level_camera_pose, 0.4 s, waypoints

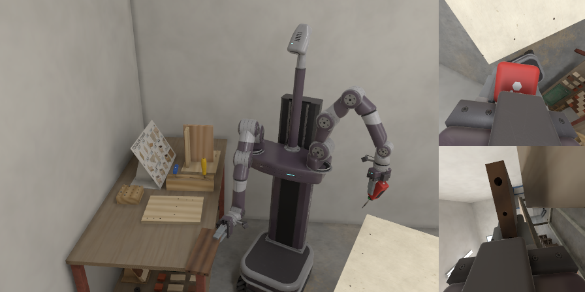R -15 1100 1220, -47 2 -88, 1 100 2, 22. L 743 939 1376, 0 100 -1, -94 0 -35, 46. Base. Camera 1908, 0 45 89, 100 0 0
R496775555453502412501600502022 L686735594500600499406500465046 B500500500

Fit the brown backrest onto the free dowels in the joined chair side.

R496738556453507412494599511000 L686734594501600499406500465036
